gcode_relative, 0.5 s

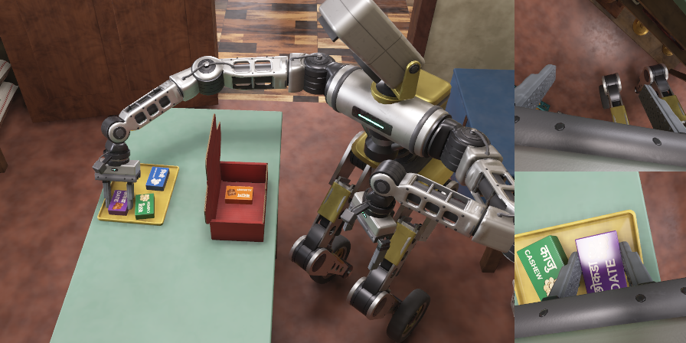R 603 -441 21, 33 26 -90, 62 -78 0, 49. L 342 160 131, 16 -7 -99, -42 -91 0, 110. Base. Camera 1086 559 1190, -50 -49 -71, -69 72 -1

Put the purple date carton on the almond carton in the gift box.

T1 G91 G1 X-12.2 Y14.8 Z73.3 A-0.2 B1.6 C-3.8 S46.1
